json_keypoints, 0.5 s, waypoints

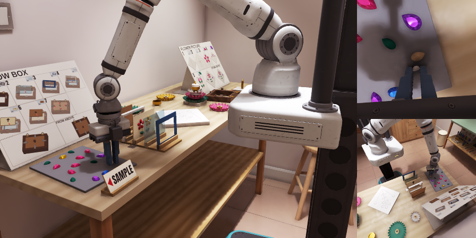R 479 329 783, -1 0 -100, -48 -88 0, 11. Base. Camera -43 1089 1200, 36 -88 -31, -93 -37 0
{"arm": {"points": [479.8, 328.9, 903.1, 486.5, 342.4, 783.0, 471.7, 315.1, 783.2]}, "base": [0.0, 0.0, 0.000]}

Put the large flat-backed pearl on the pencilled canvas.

{"arm": {"points": [471.9, 333.4, 902.6, 478.4, 346.4, 782.5, 464.1, 320.0, 782.6]}, "base": [-0.2, 0.0, 0.000]}
